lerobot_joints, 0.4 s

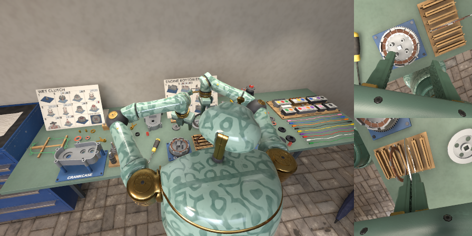R joints 102 21 -76 76 -134 137 102, 527 -101 226, -14 6 -99, 98 -10 -14, 1. L joints 109 25 -80 115 127 -109 91, 427 31 240, 22 -15 -96, -58 -82 0, 54. Torso joints 303. Base. Camera -191 174 865, 74 -12 -67, -17 -99 -1
{"right_j1.pos": 101.5, "right_j2.pos": 20.7, "right_j3.pos": -75.6, "right_j4.pos": 76.0, "right_j5.pos": -133.7, "right_j6.pos": 136.7, "right_j7.pos": 102.5, "right_grip.pos": 1, "left_j1.pos": 109.1, "left_j2.pos": 24.9, "left_j3.pos": -80.5, "left_j4.pos": 115.0, "left_j5.pos": 126.8, "left_j6.pos": -109.4, "left_j7.pos": 91.1, "left_grip.pos": 49, "t1.pos": 303.2, "forward.pos": 0.0, "left.pos": 0.0, "turn_left.pos": 0.0}

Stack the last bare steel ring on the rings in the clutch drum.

{"right_j1.pos": 95.8, "right_j2.pos": 17.4, "right_j3.pos": -69.6, "right_j4.pos": 62.7, "right_j5.pos": -123.2, "right_j6.pos": 144.4, "right_j7.pos": 107.8, "right_grip.pos": 0, "left_j1.pos": 110.1, "left_j2.pos": 25.4, "left_j3.pos": -75.4, "left_j4.pos": 115.7, "left_j5.pos": 128.1, "left_j6.pos": -109.1, "left_j7.pos": 82.6, "left_grip.pos": 49, "t1.pos": 303.1, "forward.pos": 0.0, "left.pos": 0.0, "turn_left.pos": 0.0}
